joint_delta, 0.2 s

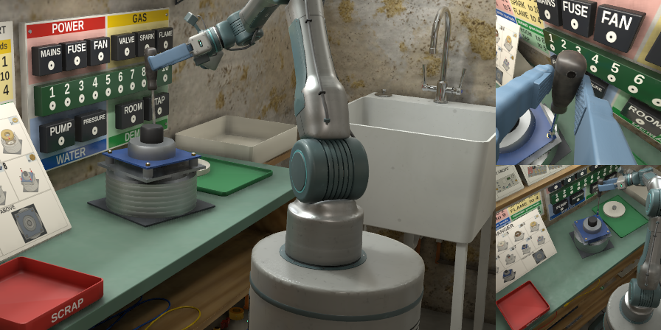R joints 51 25 92 72 74 80, 578 -316 315, 78 49 -39, 44 -87 -23, 32. Torso joints 75. Base. Camera -357 1470 632, 34 -90 -27, -93 -36 4

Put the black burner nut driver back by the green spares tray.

R499497509501497495469 B500500500
